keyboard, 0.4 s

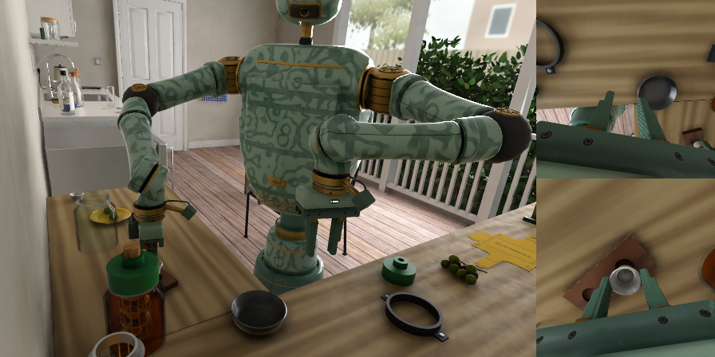R -234 450 668, 0 100 0, 35 0 -94, 42. L 125 322 565, 0 100 0, -96 0 -27, 35. Base. Camera 1304, 2 32 95, 100 -7 0

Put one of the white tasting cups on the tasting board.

R> d3 f16 w1 x3
